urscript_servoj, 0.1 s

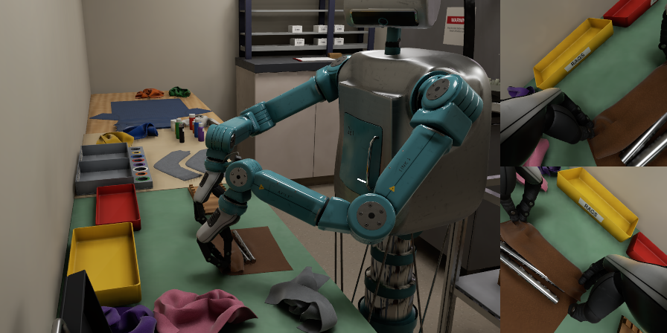R joints 63 28 -70 91 53 -84 59, 482 -104 42, -42 7 -91, 91 2 -42, 40, tips 15 19 124, 21 74 125, 4 75 125. L joints 45 14 -41 86 25 -89 39, 524 101 31, -28 -6 -96, -96 2 28, 0, tips 14 -37 125, 21 -49 125, 4 -46 125. Torso joints 340. Base. Camera 749 1102 589, -27 -91 -31, -96 28 0
servoj([1.1003, 0.4802, -1.2174, 1.5910, 0.9270, -1.4638, 1.0230]) # right
rq_move(149) # right
set_thumb([0.015, 0.019, 0.124]) # right
set_index([0.021, 0.074, 0.125]) # right
set_middle([0.004, 0.075, 0.125]) # right
servoj([0.7849, 0.2445, -0.7132, 1.5089, 0.4402, -1.5616, 0.6854]) # left
rq_move(255) # left
set_thumb([0.014, -0.037, 0.125]) # left
set_index([0.021, -0.049, 0.125]) # left
set_middle([0.004, -0.046, 0.125]) # left
set_torso([0.340])
set_base([0.000, 0.000, 0.0000])

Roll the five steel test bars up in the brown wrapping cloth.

servoj([0.8123, 0.2202, -0.7079, 1.4232, 0.4701, -1.5613, 0.6568]) # left
set_thumb([0.016, -0.051, 0.120]) # left
set_index([0.020, -0.042, 0.122]) # left
set_middle([0.004, -0.046, 0.123]) # left
